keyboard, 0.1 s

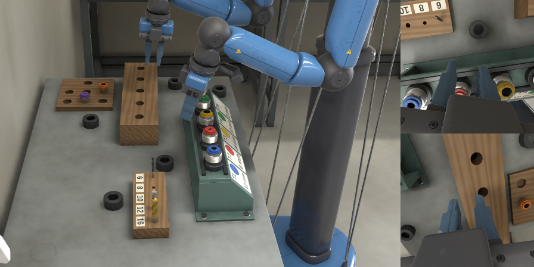R -112 750 1545, -10 99 -4, -99 -10 -2, 22. L -3 740 1242, -24 97 6, 22 -1 97, 29. Base. Camera 947, 2 54 84, 100 -4 0

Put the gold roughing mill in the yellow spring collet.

L> a7 f5 s23 q2
